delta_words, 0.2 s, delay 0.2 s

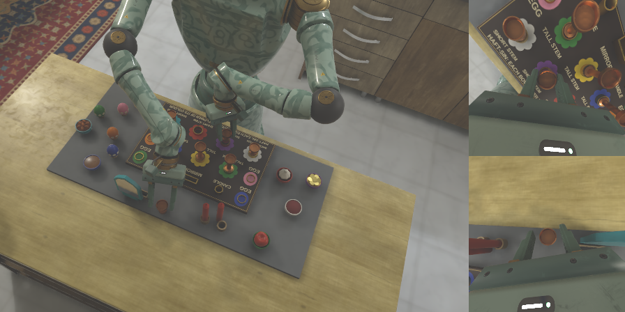R -109 1034 447, -7 77 -63, -99 1 13, 49. L 72 1022 689, 10 96 -24, -92 0 -39, 34. Base. Camera 1096, 8 86 51, 100 -9 0

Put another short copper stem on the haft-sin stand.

R down 17 tipaway 0 L down 16 tipaway 0 close 3 B500500500
